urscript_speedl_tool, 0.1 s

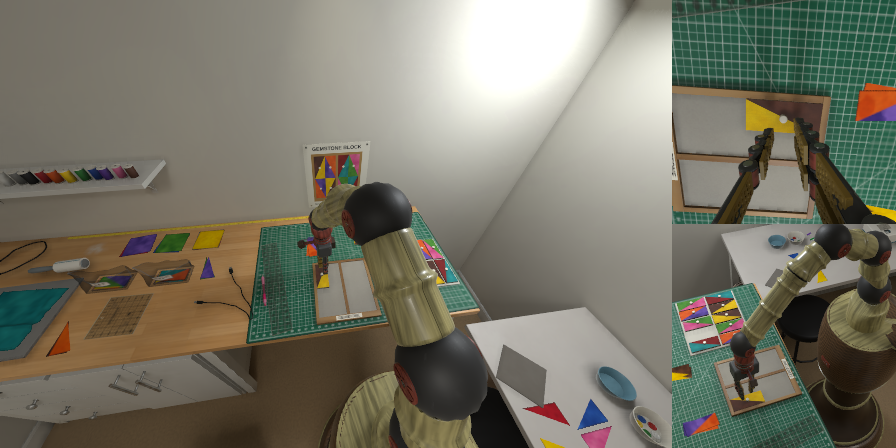R -47 789 567, 1 100 0, -25 0 97, 27. Base. Camera 863, 0 69 73, 100 0 0

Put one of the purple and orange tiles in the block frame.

speedl(in_tool([-0.200, 0.016, -0.017, -0.02, 0.00, 0.04]), a=5)
rq_move(202)
set_base([0.000, 0.000, 0.00])
